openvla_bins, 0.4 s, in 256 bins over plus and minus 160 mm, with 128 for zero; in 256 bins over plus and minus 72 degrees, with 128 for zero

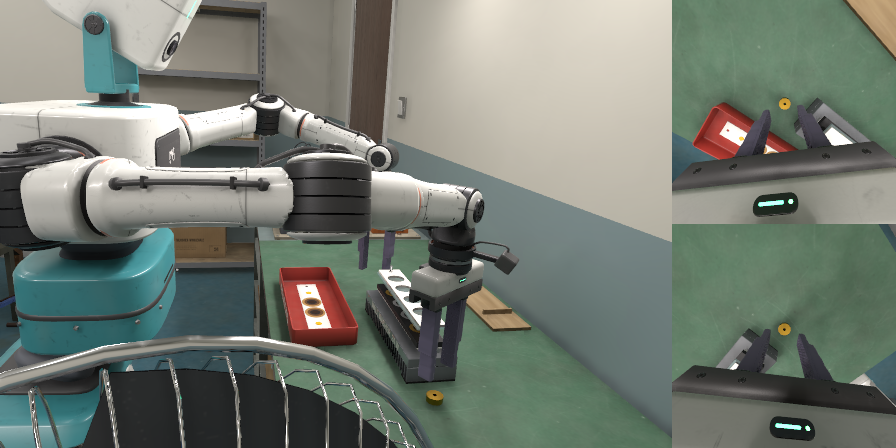R 162 224 796, -5 96 26, -72 14 -68, 50. L 91 101 1180, -5 96 26, 83 19 -53, 50. Base. Camera 483, 5 -96 -26

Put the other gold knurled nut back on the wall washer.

128 135 130 128 128 128 100 127 145 133 128 128 128 100 128 128 128
